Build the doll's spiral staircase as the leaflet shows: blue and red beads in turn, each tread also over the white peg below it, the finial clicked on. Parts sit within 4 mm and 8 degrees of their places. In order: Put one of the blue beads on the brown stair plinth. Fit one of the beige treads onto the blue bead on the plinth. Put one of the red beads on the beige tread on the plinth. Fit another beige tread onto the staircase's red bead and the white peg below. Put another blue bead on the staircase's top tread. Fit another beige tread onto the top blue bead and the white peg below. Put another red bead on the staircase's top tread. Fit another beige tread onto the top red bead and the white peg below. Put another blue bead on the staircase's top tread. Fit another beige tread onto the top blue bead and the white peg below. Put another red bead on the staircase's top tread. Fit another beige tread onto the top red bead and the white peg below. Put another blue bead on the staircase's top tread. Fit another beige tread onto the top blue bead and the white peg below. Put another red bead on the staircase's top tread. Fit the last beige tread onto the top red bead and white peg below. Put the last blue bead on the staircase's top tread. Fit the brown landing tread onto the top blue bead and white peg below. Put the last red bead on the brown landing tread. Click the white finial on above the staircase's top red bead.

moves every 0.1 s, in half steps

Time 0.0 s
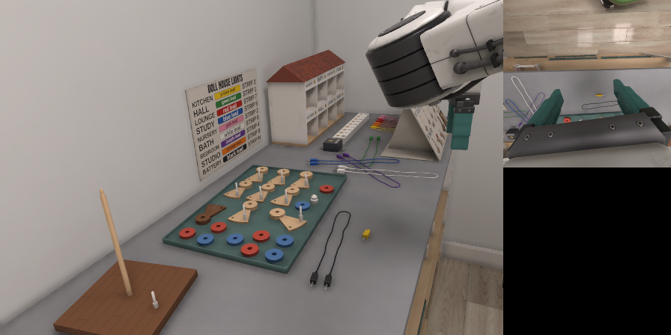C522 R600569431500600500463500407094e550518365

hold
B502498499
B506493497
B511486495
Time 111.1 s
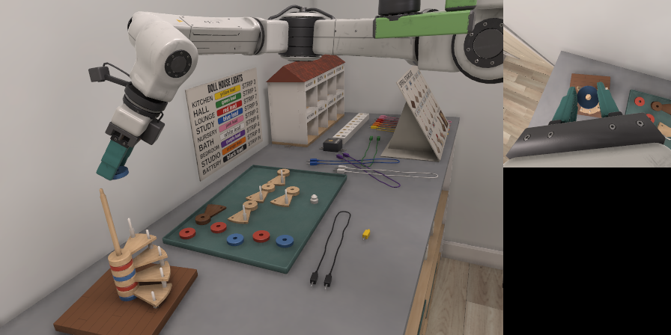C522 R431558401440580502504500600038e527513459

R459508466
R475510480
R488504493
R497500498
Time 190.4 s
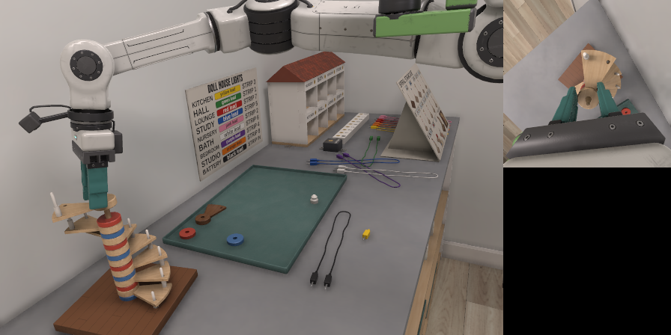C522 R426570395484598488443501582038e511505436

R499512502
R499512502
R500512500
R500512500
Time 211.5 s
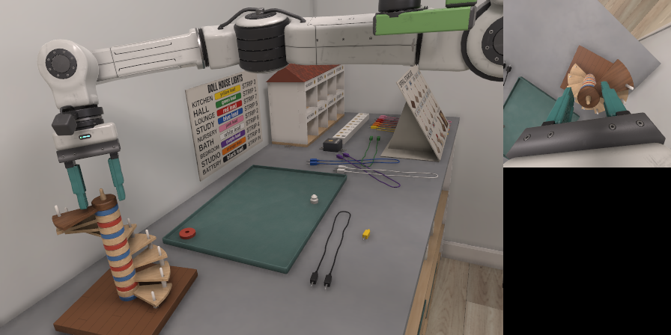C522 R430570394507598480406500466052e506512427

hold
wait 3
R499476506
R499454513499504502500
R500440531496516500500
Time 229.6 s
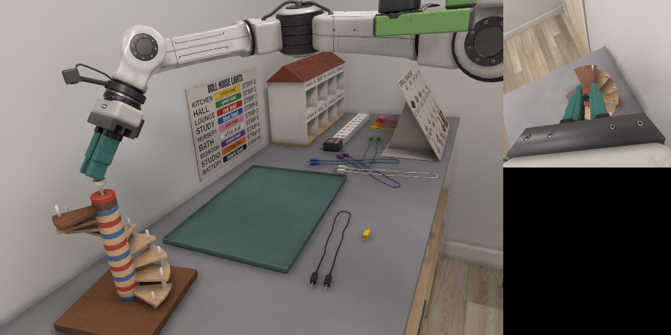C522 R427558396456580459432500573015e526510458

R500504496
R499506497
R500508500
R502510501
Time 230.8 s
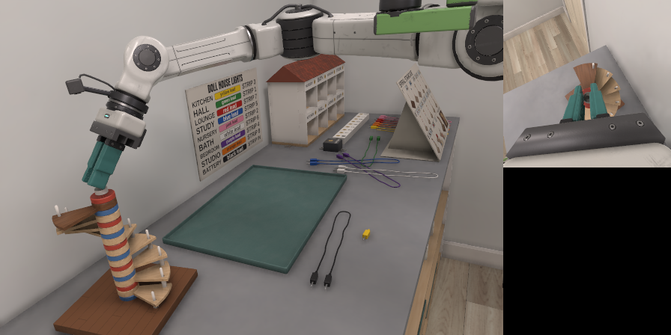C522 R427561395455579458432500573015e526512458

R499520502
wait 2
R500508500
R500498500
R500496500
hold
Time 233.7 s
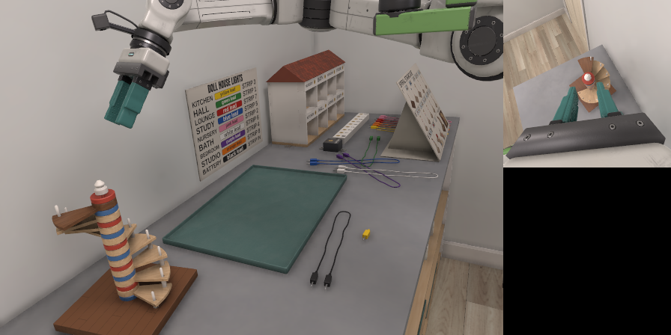C522 R439538407456580459432500573036e539499467

R508488507
hold
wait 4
R499500497
hold
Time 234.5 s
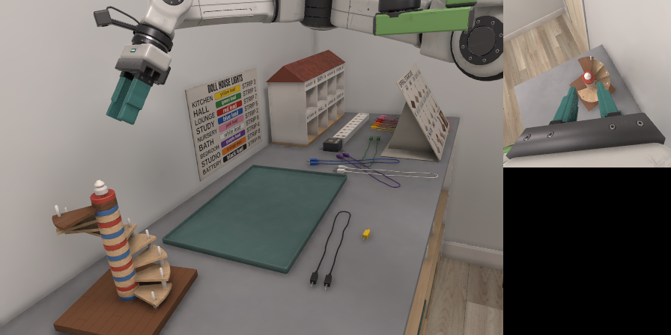C522 R440537408456580459431500573036e540499468

hold
hold
hold
hold
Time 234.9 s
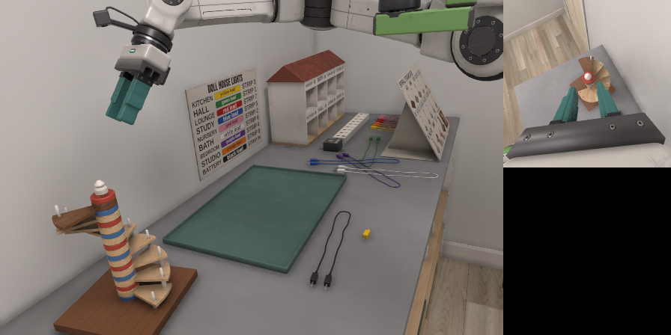C522 R440537408456580459431500573036e540498468

hold
hold
hold
hold
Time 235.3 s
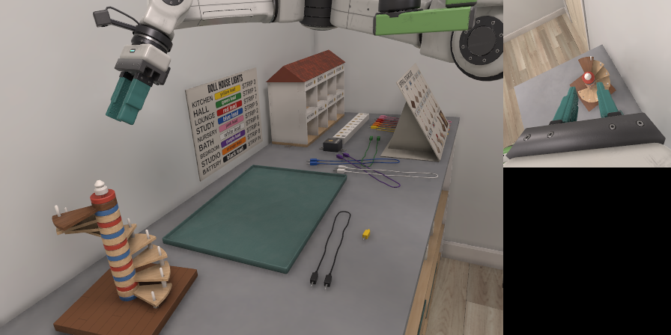C522 R440537408456580459431500573036e540498468

done
